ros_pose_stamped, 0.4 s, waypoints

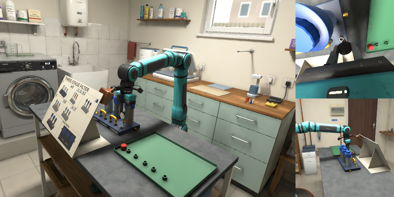R 524 478 972, 7 7 -100, -64 77 1, 38. Base. Camera 528 1410 1378, -13 -94 -31, -99 11 7
pose: {position: {x: 0.5236, y: 0.4783, z: 0.9722}, orientation: {x: -0.341, y: 0.939, z: 0.021, w: 0.043}}
gripper: {position: 0.0384}
base: {forward: 0.0000, left: 0.0000, turn_left: 0.000}

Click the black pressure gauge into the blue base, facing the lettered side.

pose: {position: {x: 0.5343, y: 0.4710, z: 0.9595}, orientation: {x: -0.335, y: 0.941, z: 0.017, w: 0.049}}
gripper: {position: 0.0000}
base: {forward: 0.0001, left: 0.0000, turn_left: 0.000}
